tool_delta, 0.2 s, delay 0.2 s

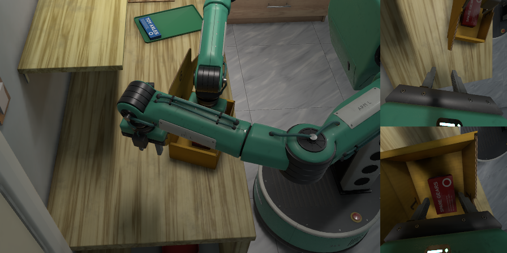R 56 996 806, 0 100 0, 95 0 -30, 74. L -100 852 615, 6 99 12, 95 -2 -31, 40. Base. Camera 1048, 0 78 63, 100 0 0

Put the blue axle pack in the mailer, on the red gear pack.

R548502427500500500500 L500500500500500500500 B500500500
